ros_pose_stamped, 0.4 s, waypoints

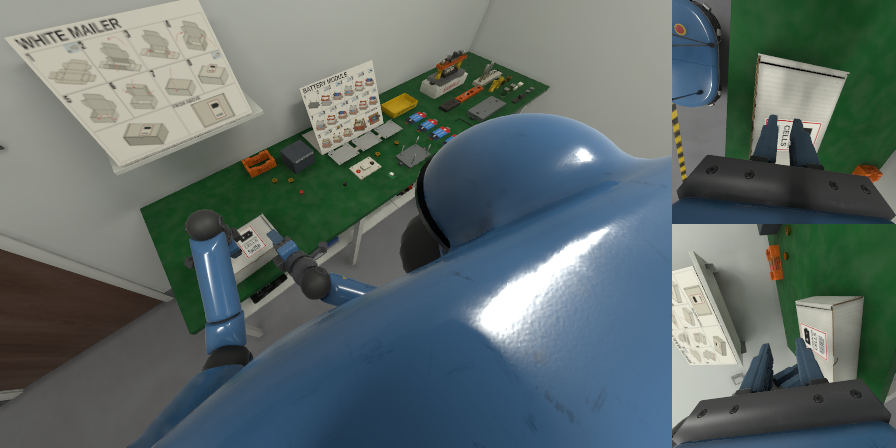R 441 -96 184, 94 3 -34, -34 -1 -94, 33. L 518 25 133, 19 0 -98, 98 2 19, 20. Base. Camera 82 -44 800, 39 -32 -86, -63 -77 0
right_pose: {position: {x: 0.4406, y: -0.0962, z: 0.1844}, orientation: {x: -0.587, y: 0.571, z: -0.399, w: 0.413}}
right_gripper: {position: 0.0334}
left_pose: {position: {x: 0.5181, y: 0.0248, z: 0.1329}, orientation: {x: 0.695, y: 0.712, z: 0.067, w: 0.068}}
left_gripper: {position: 0.0203}
base: {forward: 0.0000, left: 0.0000, turn_left: 0.000}

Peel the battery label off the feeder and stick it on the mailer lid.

right_pose: {position: {x: 0.4392, y: -0.1028, z: 0.1911}, orientation: {x: -0.586, y: 0.571, z: -0.401, w: 0.413}}
right_gripper: {position: 0.0404}
left_pose: {position: {x: 0.5122, y: 0.1195, z: 0.1501}, orientation: {x: 0.692, y: 0.709, z: 0.087, w: 0.101}}
left_gripper: {position: 0.0400}
base: {forward: 0.0001, left: 0.0001, turn_left: 0.000}
